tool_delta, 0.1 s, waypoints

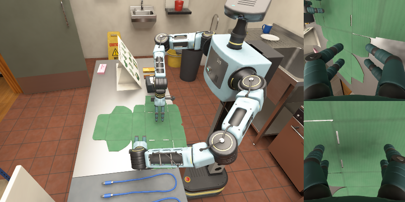R 63 787 788, 1 100 0, 2 0 -100, 112, tips 19 -66 131, 19 66 131, -19 66 131, -19 -66 131. L -39 764 516, -2 70 72, 2 72 -70, 42, tips 18 29 131, 19 -29 131, -19 -29 131, -19 30 131. Base. Camera 834, 2 66 75, 100 -2 0

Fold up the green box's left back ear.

R492500517500500500500i500500500m500500500r500500500 L500500501498500500504t500502500i500498500m500499500r500502500 B500501500
